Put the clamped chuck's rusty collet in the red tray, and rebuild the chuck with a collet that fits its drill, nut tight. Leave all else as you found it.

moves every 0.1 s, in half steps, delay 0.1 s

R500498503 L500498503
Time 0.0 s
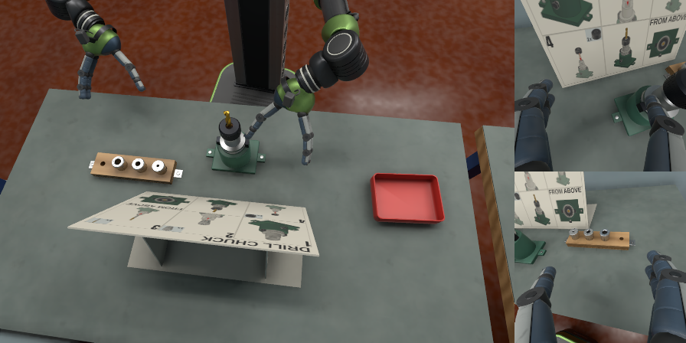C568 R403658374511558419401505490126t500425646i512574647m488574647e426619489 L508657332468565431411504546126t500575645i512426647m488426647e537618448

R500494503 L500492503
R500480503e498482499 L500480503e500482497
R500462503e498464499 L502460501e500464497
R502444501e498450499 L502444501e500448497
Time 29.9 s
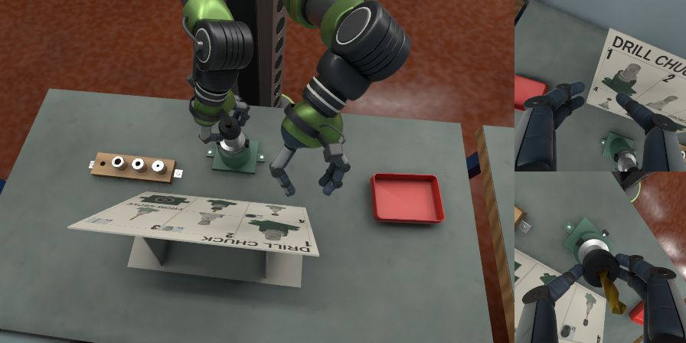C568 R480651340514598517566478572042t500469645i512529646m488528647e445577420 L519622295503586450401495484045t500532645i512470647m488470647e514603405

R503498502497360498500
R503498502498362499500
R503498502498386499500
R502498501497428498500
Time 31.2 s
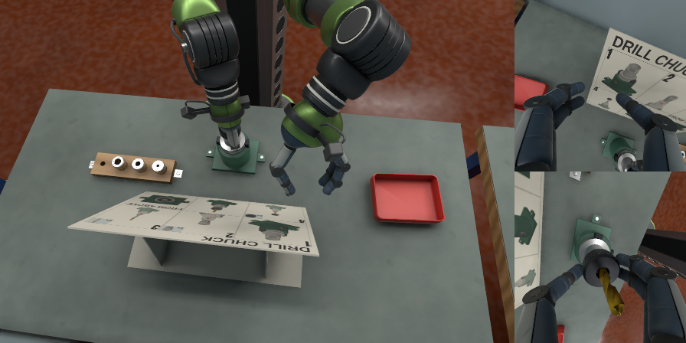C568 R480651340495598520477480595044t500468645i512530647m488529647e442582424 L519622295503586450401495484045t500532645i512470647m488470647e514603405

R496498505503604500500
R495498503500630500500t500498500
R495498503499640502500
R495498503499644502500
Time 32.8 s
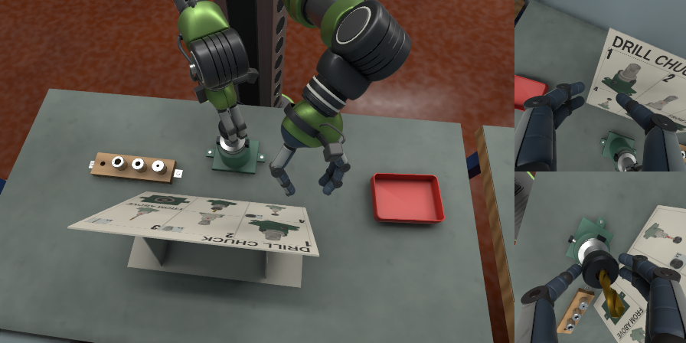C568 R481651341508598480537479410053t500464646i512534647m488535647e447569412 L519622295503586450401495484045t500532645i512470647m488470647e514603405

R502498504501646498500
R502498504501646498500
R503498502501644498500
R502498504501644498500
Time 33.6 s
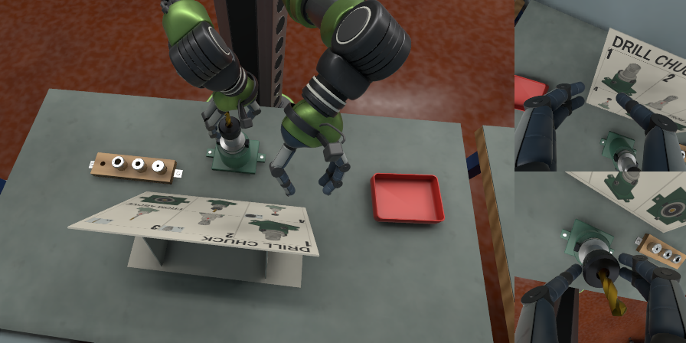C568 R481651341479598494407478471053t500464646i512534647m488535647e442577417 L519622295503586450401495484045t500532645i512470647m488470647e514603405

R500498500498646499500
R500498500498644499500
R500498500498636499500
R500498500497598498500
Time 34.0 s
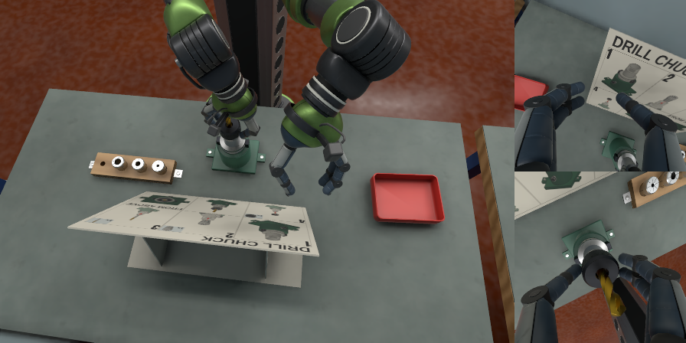C568 R480651341481598511416478549053t500464646i512534647m488535647e441581422 L519622295503586450401495484045t500532645i512470647m488470647e514603405

hold
R500498503498520499500
hold
hold
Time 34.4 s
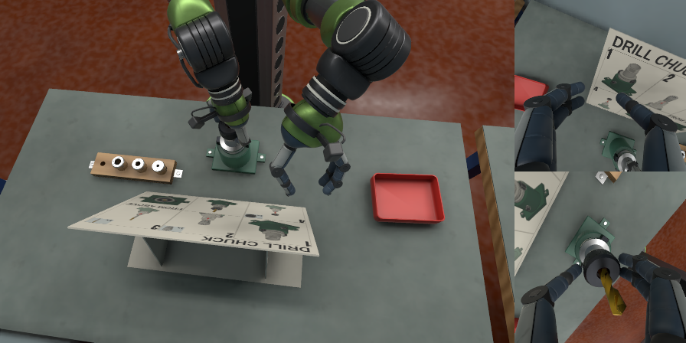C568 R481651340488598517444479580053t500464646i512534647m488535647e441582423 L519622295503586450401495484045t500532645i512470647m488470647e514603405

hold
Rt500506500i500495500m500495500
hold
Ri500495500m500495500
Rt500505498i500497499m500496499
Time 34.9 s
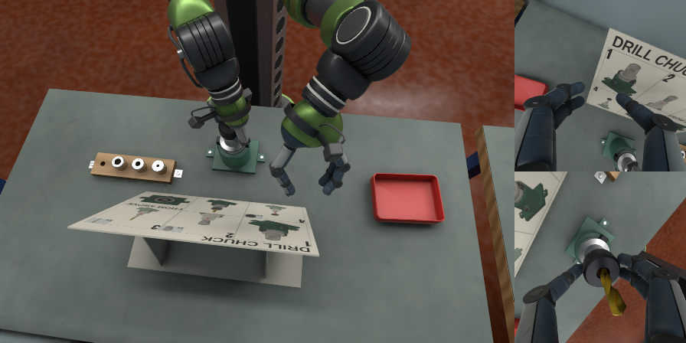C568 R481651340488598517444479580047t500468646i512531647m488532647e441582423 L519622295503586450401495484045t500532645i512470647m488470647e514603405

Rt500514496i500490498m500491498
Rt500520493i500485496m500486496
R499498504500478500500t500518495i500487497m500488497
R501496506499434502500i500486497m500487497
R501496508499396502500t500516496i500487497m500488497
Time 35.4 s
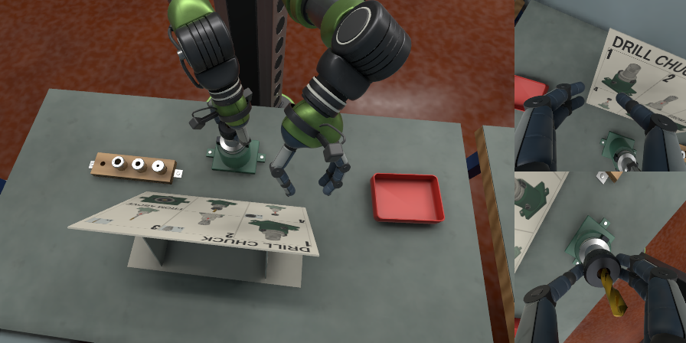C568 R481651340487598517439479577042t500470645i512530646m488529646e441582423 L519622295503586450401495484045t500532645i512470647m488470647e514603405

R501496508500372500500t500515496i500488497
R501496508501364498500i500489498m500490498
R499496507501360498500t500514497
R499496507501360498500
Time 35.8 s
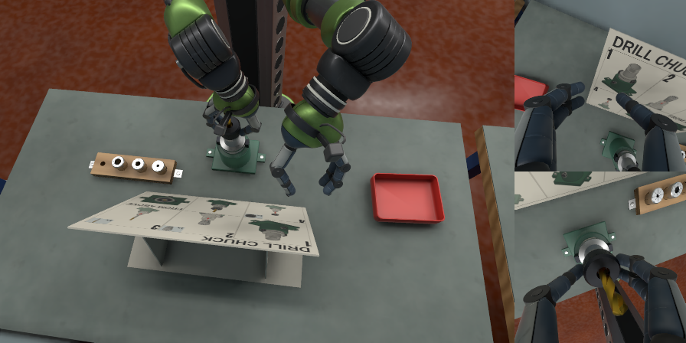C568 R481651341479598504404478520042t500470645i512530646m488529646e441581421 L519622295503586450401495484045t500532645i512470647m488470647e514603405

R498496509501360498500
R497496508501360498500m500491498
R497496508500360500500t500513497i500490498
R496496505500362500500
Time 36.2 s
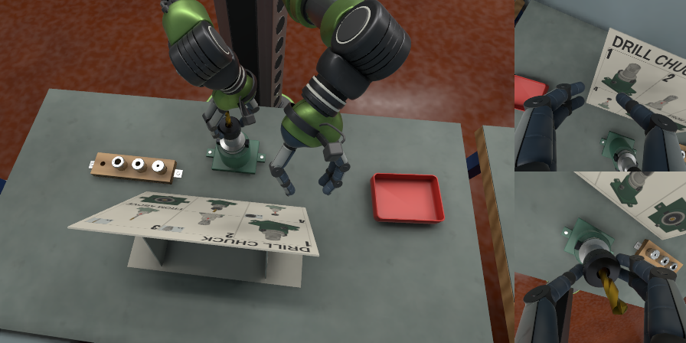C568 R481651341483598488419479445042t500470645i512530647m488529646e442577417 L519622295503586450401495484045t500532645i512470647m488470647e514603405

R496496505502362501500
R496496505502362501500
R496496505502360501500
R496496502502360501500
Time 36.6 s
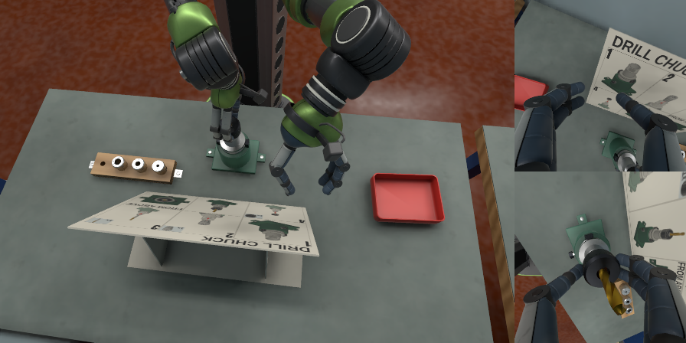C568 R480651341497598479483479404043t500470645i512530647m488529646e444572413 L519622295503586450401495484045t500532645i512470647m488470647e514603405

R496496502502360501500
R496496502499362502500m500492498
R497496500499362502500
R497496500499362502500
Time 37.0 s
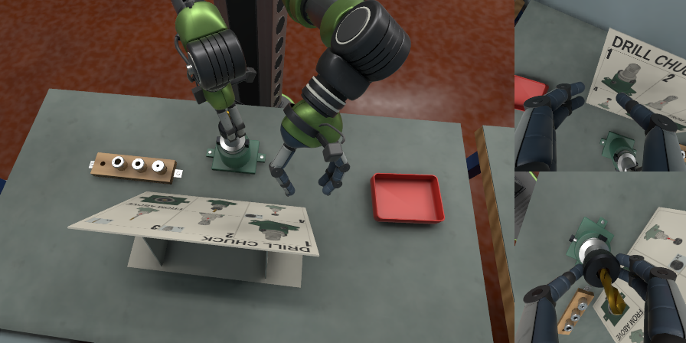C568 R480651341513598483556479420043t500470645i512530647m488529646e447569412 L519622295503586450401495484045t500532645i512470647m488470647e514603405

R498496499499360502500
R500496500497360500500
R500496500497360500500
R502496501497360500500
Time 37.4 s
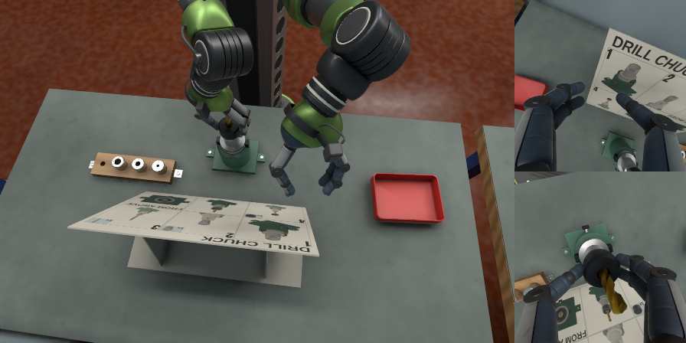C568 R480651341521598498596478484043t500469645i512530647m488529646e447571414 L519622295503586450401495484045t500532645i512470647m488470647e514603405

R503496500497360500500
R503498500497360500500
R504496501497360500500
R503496502496360499500
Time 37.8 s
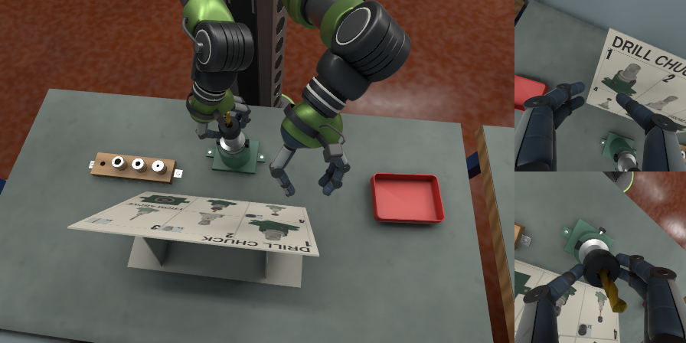C568 R480651340517598514579478557043t500469645i512529647m488529646e446576419 L519622294503586450401495484045t500532645i512470647m488470647e514603405

R505496504497360498500
R505498504497360498500
R505498504497360498500
R503498502497384498500
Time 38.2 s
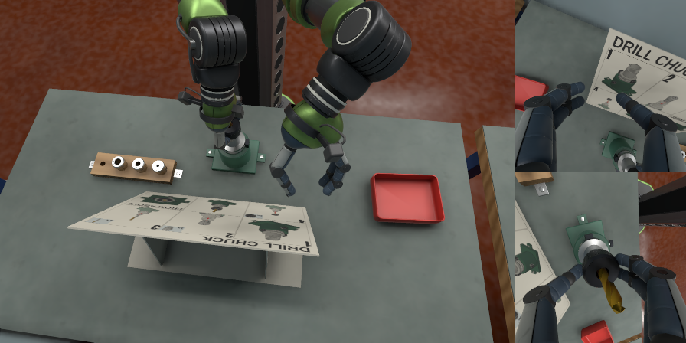C568 R480650340502598522514478597043t500469645i512529647m488529646e443580422 L519622294503586450401495484045t500532645i512470647m488470647e514603405

R503496502497428498500
hold
R500498503
hold
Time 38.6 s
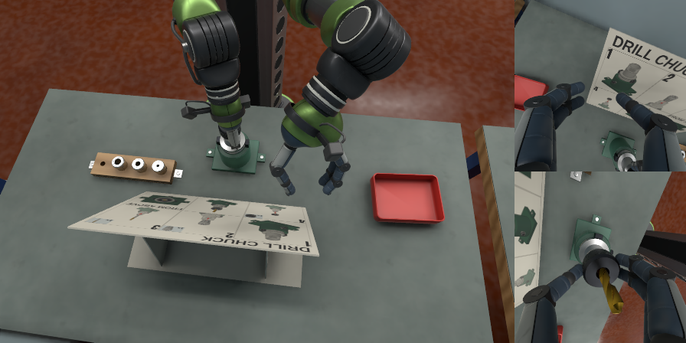C568 R480650340494598520474479594043t500469645i512529647m488529646e442582424 L519622295503586450401495484045t500532645i512470647m488470647e514603405

hold
R500498503500502500500t500510498i500493498m500494499
R499496504500508500500t500503500i500497500m500498500
R499496504500518500500t500499500i500501500m500501500
R498498503500534500500t500498500i500502500m500502500
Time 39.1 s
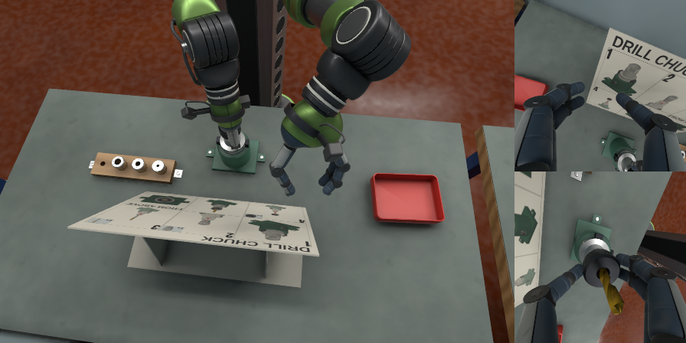C568 R481650340494598520475479595043t500469645i512530647m488529646e442582424 L519622295503586450401495484045t500532645i512470647m488470647e514603405

R498498503500566500500t500497500i500503500m500503500
R495498503500598500500t500497500i500503500m500503500
R495498503500622500500
R495498503500632500500
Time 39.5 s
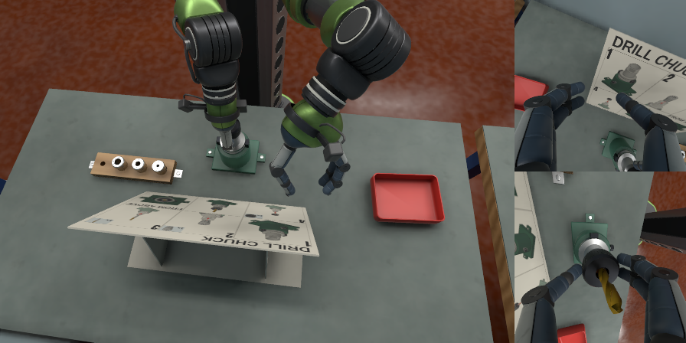C568 R480650341501598521506479598049t500465645i512532647m488532646e443582423 L519622295503586450401495484045t500532645i512470647m488470647e514603405

R496496502500634500500
R496498505499636502500i500501500m500501500
R496498505499636502500
R496498505499636502500i500501500m500501500
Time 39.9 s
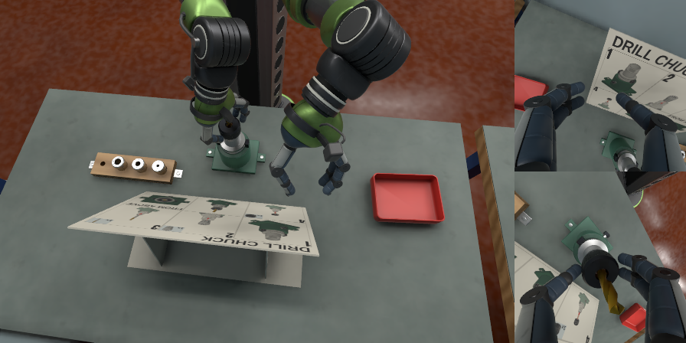C568 R480650341516598515571478567052t500464645i512533647m488533646e445578421 L519622295503586450401495484045t500532645i512470647m488470647e514603405

R498498506502634501500i500501500m500501500
R498496506502634501500
R498496506502634501500
R497496508502634501500
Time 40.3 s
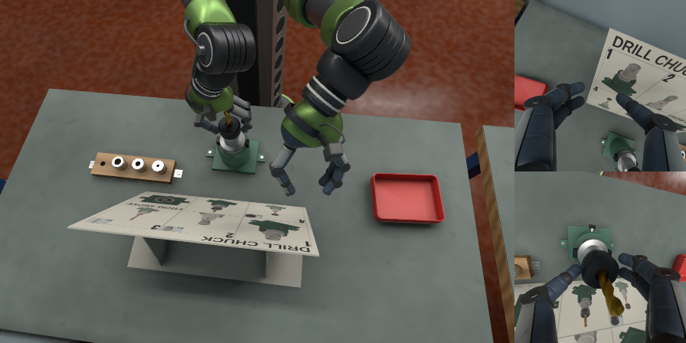C568 R480650341522598500598478498053t500464645i512534647m488534646e447574416 L519622295503586450401495484045t500532645i512470647m488470647e514603405

R499496507502634501500
R501498508502634501500
R502496507502636501500
R499498507502636501500
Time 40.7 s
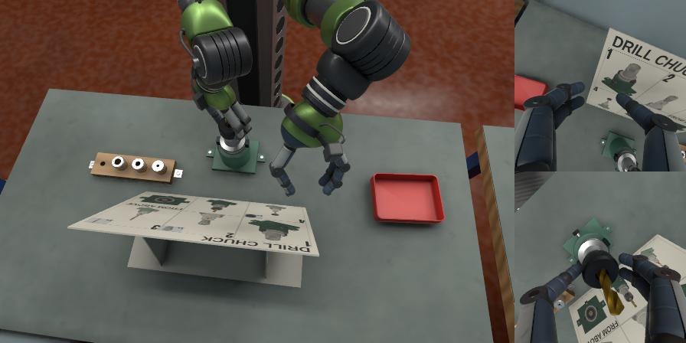C568 R480650341515598485568479430053t500464645i512534647m488534646e447569413 L519622295503586450401495484045t500532645i512470647m488470647e514603405

R501498506500636500500
R501498506500634500500
R501498506500634500500
R502498504501634498500
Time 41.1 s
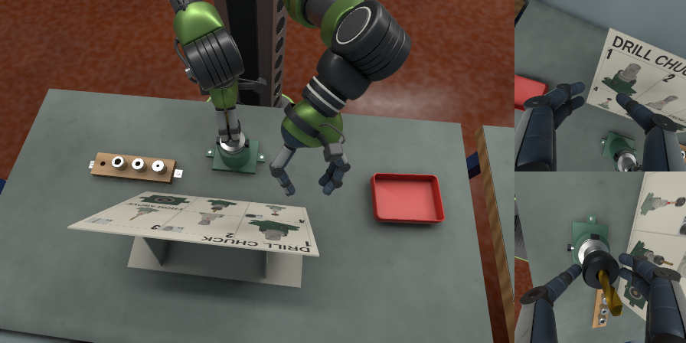C568 R481650341500598479500479402053t500464645i512534647m488534646e446570412 L519622295503586450401495484045t500532645i512470647m488470647e514603405

R502498504501636498500
R502498501502636497500
R500498500503636492500
R500496500504634488500
